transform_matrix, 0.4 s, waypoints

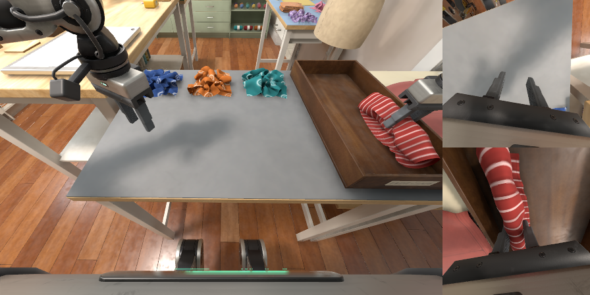R 429 -477 50, 13 0 -99, 0 100 0, 26. L 387 189 95, 0 0 -100, 50 87 0, 45. Base. Head 0 53. Camera 114 0 352, 61 0 -80, 0 -100 0
right matrix: -0.992 0.001 0.129 0.429 0.001 1.000 0.000 -0.477 -0.129 0.000 -0.992 0.050; gripper: 0.026
left matrix: -0.868 0.497 0.001 0.387 0.497 0.868 -0.001 0.189 -0.002 0.000 -1.000 0.095; gripper: 0.045
base: 0.000 0.000 0.000
head: 0.001 0.920

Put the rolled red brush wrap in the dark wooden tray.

right matrix: -0.995 0.000 0.102 0.429 -0.007 0.998 -0.065 -0.477 -0.101 -0.066 -0.993 0.046; gripper: 0.022
left matrix: -0.862 0.506 -0.003 0.387 0.506 0.862 0.003 0.189 0.004 0.001 -1.000 0.095
head: -0.006 0.914
